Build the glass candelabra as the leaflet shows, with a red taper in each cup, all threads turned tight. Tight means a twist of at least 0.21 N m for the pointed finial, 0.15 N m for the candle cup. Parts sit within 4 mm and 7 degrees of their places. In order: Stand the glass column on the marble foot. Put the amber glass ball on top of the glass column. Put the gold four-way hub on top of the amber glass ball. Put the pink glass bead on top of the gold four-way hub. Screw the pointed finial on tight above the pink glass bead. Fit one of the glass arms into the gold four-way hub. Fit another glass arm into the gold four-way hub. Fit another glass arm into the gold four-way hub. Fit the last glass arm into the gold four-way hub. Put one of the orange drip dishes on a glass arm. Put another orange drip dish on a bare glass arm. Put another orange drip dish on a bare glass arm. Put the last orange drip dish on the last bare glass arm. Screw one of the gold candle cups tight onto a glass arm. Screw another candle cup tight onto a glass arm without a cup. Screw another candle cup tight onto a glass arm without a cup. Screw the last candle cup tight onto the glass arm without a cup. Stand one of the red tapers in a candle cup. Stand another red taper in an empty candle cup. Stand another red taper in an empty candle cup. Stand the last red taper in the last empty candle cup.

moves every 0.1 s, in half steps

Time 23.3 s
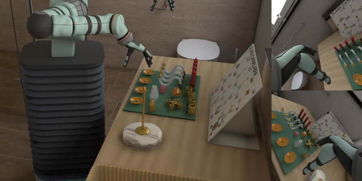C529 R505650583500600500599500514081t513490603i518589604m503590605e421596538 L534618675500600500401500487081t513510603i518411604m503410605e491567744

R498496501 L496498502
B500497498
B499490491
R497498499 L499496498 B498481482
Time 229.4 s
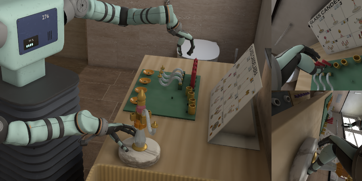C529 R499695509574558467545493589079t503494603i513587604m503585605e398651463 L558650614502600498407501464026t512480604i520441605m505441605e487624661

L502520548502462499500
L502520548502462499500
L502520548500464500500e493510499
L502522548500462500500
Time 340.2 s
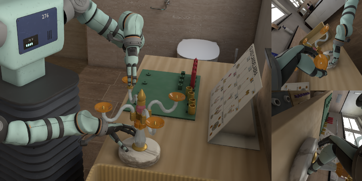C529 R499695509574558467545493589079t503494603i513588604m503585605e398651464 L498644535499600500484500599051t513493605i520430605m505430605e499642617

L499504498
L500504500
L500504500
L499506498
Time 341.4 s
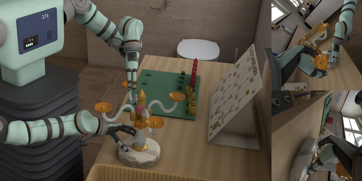C529 R499695509574558467545493589079t503494603i513588604m503585605e398651464 L498648535499600500484500599051t512493604i520430605m505430605e495646617

L500500500t501488500i500506500m500505500
Lt500496500i500502500m500502500
Lt500501500i500499500m500499500
Lt500501500i500499500m500499500
Lt500501500i500498500m500498500
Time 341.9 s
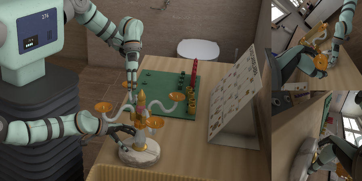C529 R499695509574558467545493589079t503494603i513588604m503585605e398651464 L498648535499600500484500599055t512496604i520428605m505428605e495646617

Lt500502500i500497500m500497500
Lt500505500i500494500m500494500
Lt500505500i500494500m500494500
Lt500503500
hold
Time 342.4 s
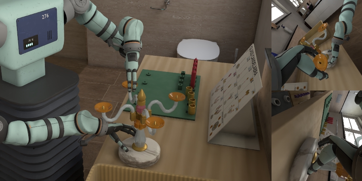C529 R499695509574558467545493589079t503494603i513588604m503585605e398651464 L498648535499600500484500599066t512500604i520422605m505422605e495646617

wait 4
L498498501
hold
hold
hold
L500486500
L502470499t501497500i500503500m500503500
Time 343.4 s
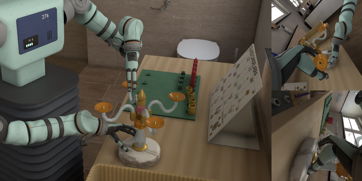C529 R499695509574558467545493589079t503494603i513588604m503585605e398651464 L497647535499600500484500599066t512500604i520422605m505422605e496645617

L508460503500496500500t501491500i500509500m500508500
L520462508500492500500t500498500i500501500m500501500
L544492516500482500500t500493500i499503500m500503499e500498513
L568526524500472500500t500497500i500504500m500504500e478524523
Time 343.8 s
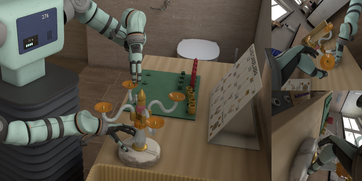C529 R499695509574558467545492589079t503494603i513588604m503585605e398651464 L503642537499600500477500597057t513495605i520426605m505426605e499641619

L578544530500466500500t500495500i500505500e471530526
L582546532500464500500t500496500i500505500m500505500e473528525
L581542535501464497500t500495500i500502500m500502500e477522521
L579536536501464497500t500490499i500505500m500504499e480516517
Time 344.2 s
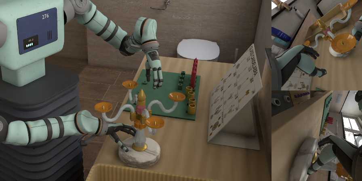C529 R499695509574558467545493589079t503494603i513588604m503585605e398651464 L520651544498600500453500588045t513489605i520432605m505431605e494646624

L576528540501464497500t500499500i500501500m500501500e485510514
L573522541501464497500e491506513
L571520542501464497500e493504513
L570522545501464497500e493502508
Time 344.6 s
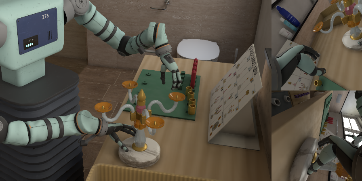C529 R499695509574558467545493589079t503494603i513588604m503585605e398651464 L537657552499600499431500572042t513488604i520433605m505433605e492648627

L568530546502464499500e492506506
L566538545502464499500t500501500
L563546544501464497500
L561552545501464497500
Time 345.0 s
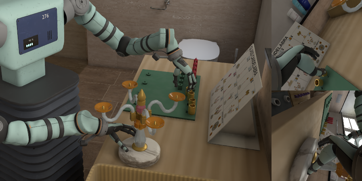C529 R499695509574558467545493589079t503494603i513588604m503585605e398651464 L552665562499600499414499551043t513488604i520433605m505433605e490649628

L558556542501466497500
L551556539501468497500
L537554528502476499500
L523548518502486499500
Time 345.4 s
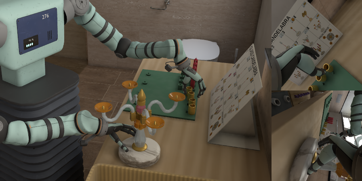C529 R499695509574558467545493589079t503494603i513588604m503585605e398651464 L563677571499600500405499531043t513489604i520433605m505433605e489651627

L509538509501492497500
L502528504
L500514500
hold
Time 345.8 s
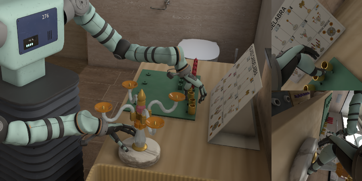C529 R499695509574558467545493589079t503494603i513588604m503585605e398651464 L564684572500600500404500527043t513489604i520433605m505433605e487652627

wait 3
L499498498
hold
hold
L499510498
L497522499
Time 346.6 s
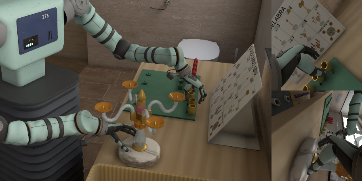C529 R499695509574558467545493589079t503494603i513588604m503585605e398651464 L564685572500600500404500527043t513489604i520433605m505433605e487652627

L498532501
L500536500
L500532500
L499522498
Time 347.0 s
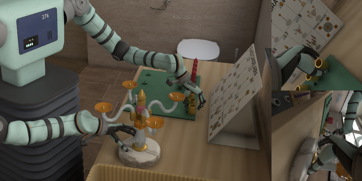C529 R499695509574558467545493589079t503494603i513588604m503585605e398651464 L564693572500600500404500527043t513489604i520433605m505433605e486654626

L499510498
hold
hold
Lt500497500i500503500m500503500
Lt500495500i500505500m500505500
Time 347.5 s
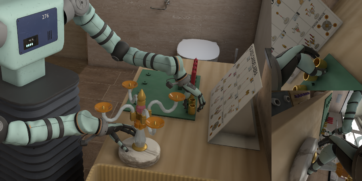C529 R499695509574558467545493589079t503494603i513588604m503585605e398651464 L564694572500600500404500527041t513488605i520434605m505434605e485654626

Li500505500
Lt500495500i500505500m500505500
Lt500496500i500505500m500505500
Lt500496500i500505500m500505500
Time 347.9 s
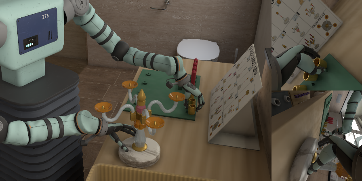C529 R499695509574558467545493589079t503494603i513588604m503585605e398651464 L564694572500600500404500527029t513482605i520441605m505440605e485654626

Lt500496500i500505500m500505500
Lt500496500i500505500m500505500
Lt500501500i500505500m500499500
Lt500493498i499503499m500502499
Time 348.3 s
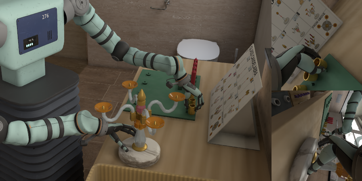C529 R499695509574558467545493589079t503494603i513588604m503585605e398651464 L564694572500600500404500527026t513482605i520445606m505442605e485654626

Lt501485496i499505498m500506498
Lt502482495i499506497m500508497
Lt501487497i499506498m500506498
Lt501487497m499507498
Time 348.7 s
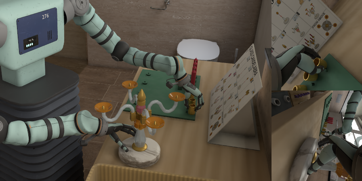C529 R499695509574558467545493589079t503494603i513588604m503585605e398651464 L564694572500600500404500527023t513479604i520444605m506443605e485654626

hold
Lt501486497i499507499
hold
Lt501485496i499507498
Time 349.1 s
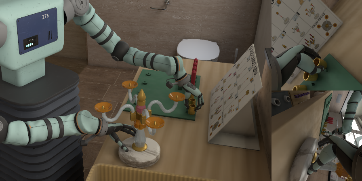C529 R499695509574558467545493589079t503494603i513588604m503585605e398651464 L564694572500600500404500527023t513479604i520444605m505443605e485654626

L498492501m500508497
L498486501i499508498
L499482498t501484496
L501478497
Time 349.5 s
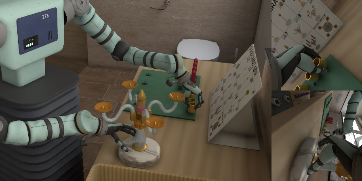C529 R499695509574558467545493589079t503494603i513588604m503585605e398651464 L564692572500600500404500527023t513479604i520445605m505443605e486654626

L500468500
L499456498t502483495
L496442493m500509497
L493430486t502482495i499509497
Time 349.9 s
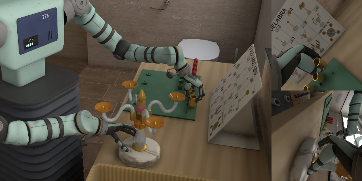C529 R499695509574558467545493589079t503494603i513588604m503585605e398651464 L564681571500600500404500527022t513479604i520445605m505443605e487652626

L485422467501498502500
L476418449501496502500
L471418439502494499500
L468420433502494499500
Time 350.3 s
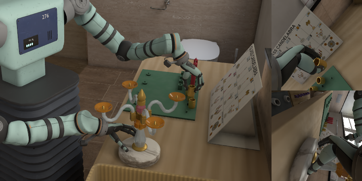C529 R499695509574558467545492589079t503494603i513588604m503585605e398651464 L558664560500600500403500524022t513479604i520445605m505443605e491650619

L470422432501494502500
L470422432501494502500
L466426430500494500500
L464430426500494500500
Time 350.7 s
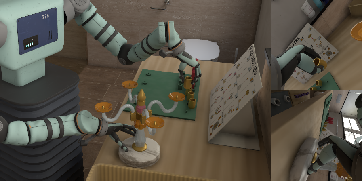C529 R499695509574558467545493589079t503494603i513588604m503585605e398651464 L551648545500600500402500519022t513479604i520445605m505443605e494647601

L464438422503494501500
L462446416503492501500e496470408
L458458414500492500500
L457466412500492500500
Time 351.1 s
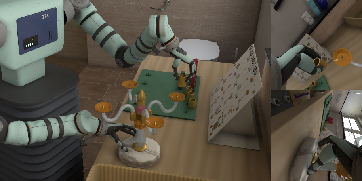C529 R499695509574558467545493589079t502494603i513588604m503585605e398651464 L543638527499600501401499514022t513479604i520445605m505443605e493642581

L456472410502492499500
L457476407502492499500
L457476407500492500500e480458434
L455476408500492500500e482452438
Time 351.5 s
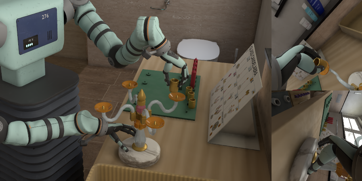C529 R499695509574558467545493589079t503494603i513588604m503585605e398651464 L533632506499600502400499507022t513479604i520445605m505443605e487633564

L456474410500492500500e484442443
L456472410498492501500e495430451
L456472410497492499500e502414456
L459474411497494499500e498402456
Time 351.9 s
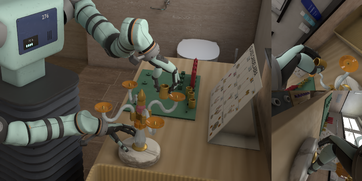C529 R499695509574558467545493589079t503495603i513588604m503585605e398651464 L523627486500600503400500501022t513479604i520445605m505443605e485618552

L462482416498494501500e484394456
L465496428499494503500e469400457
L481520458498496501500e479444477
L494542485496498500500e499494498
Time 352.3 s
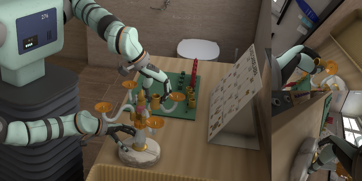C529 R499695508574558467545492589079t502495604i513588604m503585605e398651464 L517629473500600504400500496022t513479604i520445605m505443605e480599543

L504542498e508512507
L504530503e507512505
L502514504
hold
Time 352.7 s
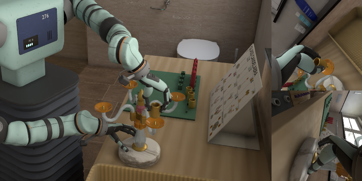C529 R499695509574558467545492589079t502495603i513588604m503585605e398651464 L517635472499600502400499497022t513479604i520445605m505443605e481601544

hold
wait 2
L502498504
L503498505
hold
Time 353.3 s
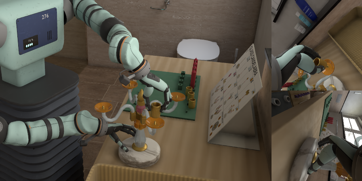C529 R499695509574558467545492589079t502495603i513588604m503585605e398651464 L517635473499600502400499497022t513479604i520445605m505443605e481601545

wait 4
L499498503
hold
hold
L501498502
L501502502
L500506504
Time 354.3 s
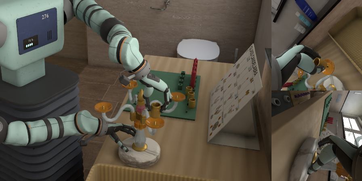C529 R499695509574558467545492589079t502495603i513588604m503585605e398651464 L517636473499600502400499497022t513479604i520445605m505443605e481602545

L500510504e506498504
L501510502e505494502
L502508504e503500501
L500508504
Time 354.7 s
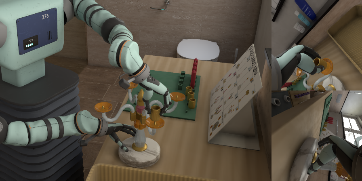C529 R499695509574558467545492589079t502495603i513588604m503585605e398651464 L517638473499600502400499497022t513479604i520445605m505443605e483602545

L499506503
L501506502
L501504502
L501504502
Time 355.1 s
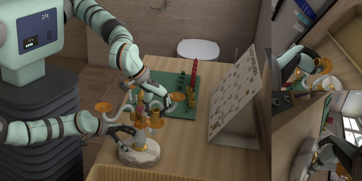C529 R499695509574558467545492589079t502495603i513588604m503585605e398651464 L517640473499600502400499497022t513479604i520445605m505443605e482603546

L499504503
L499504503
L502504504
L502504504t501482495m500510496
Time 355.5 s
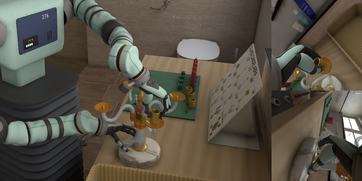C529 R499695509574558467545492589079t502495603i513588604m503585605e398651464 L517641473499600502400499497022t513479604i520445605m505443605e483604546

L499504503
L499504503
hold
hold
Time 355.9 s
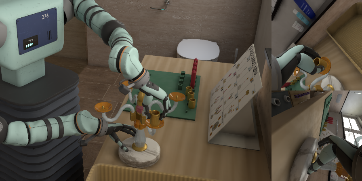C529 R499695509574558467545492589079t502495603i513588604m503585605e398651464 L517642473499600502400499497022t513479604i520445605m506444605e483604546

L500500504500516500500
L500500504500536500500
L502500504499552503500
L502500504499566503500
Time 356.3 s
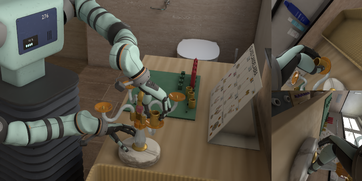C529 R499695509574558467545493589079t502495603i513588604m503585605e398651464 L517642473499600502402499520022t514479604i520445605m506444605e489608551

L500500504499572503500
L499500503499572503500
L499500503499572503500t500483496m499509497
L500500504499572503500
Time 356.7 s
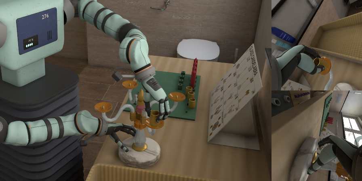C529 R499695509574558467545492589079t502495603i513588604m503585605e398651464 L517642473500600502427498568022t514479604i520445605m506444605e497611561

L500500504499572503500
L500500504499572503500
L502500504499572503500
L500500504499574503500
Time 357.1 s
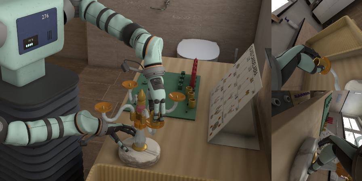C529 R499695509574558467545493589079t502495603i513588604m503585605e398651464 L517642473499600503472497596022t514479605i520444605m505443605e500613566

L500500504499574503500
L500500504499570503500
L499500503498558501500
L499500503498544501500t500488497i499507498m500507497
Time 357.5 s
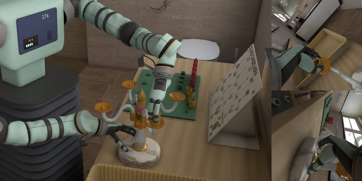C529 R499695509574558467545493589079t502495603i513588604m503585605e398651464 L517642473499600502523498597022t513479605i520444605m505443605e497610561

L499500503500524500500t500496499i500502499m500503499
L501500502500508500500t500501500i500499500m500499500
Lt500501500i500499500m500499500
Lt500502500i500498500m500498500
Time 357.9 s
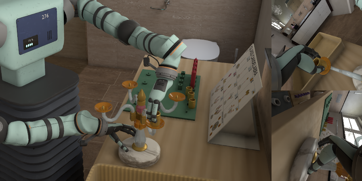C529 R499695509574558467545492589079t502495603i513588604m503585605e398651464 L517643474499600502533498594026t513481605i520443605m505441605e496607558

Lt500502500i500498500m500498500
Lt500506500i500494500m500494500
Lt500508500i500491500m500492500
hold
